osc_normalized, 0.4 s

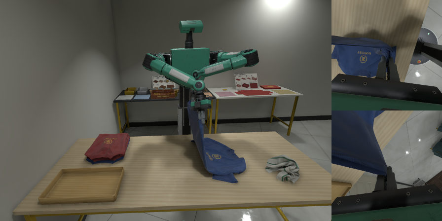R 767 -25 378, 50 0 -87, 56 76 33, 3. L 385 -21 379, 12 -17 -98, -99 -1 -12, 4. Base. Camera 1687 -243 797, -94 1 -35, 2 100 -3

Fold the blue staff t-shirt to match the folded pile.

[-0.004, 0.190, 0.000, 0.000, 0.000, 0.000, 1.00, -0.006, 0.197, -0.004, 0.000, 0.000, 0.000, 0.90, 0.003, -0.185, -0.002]
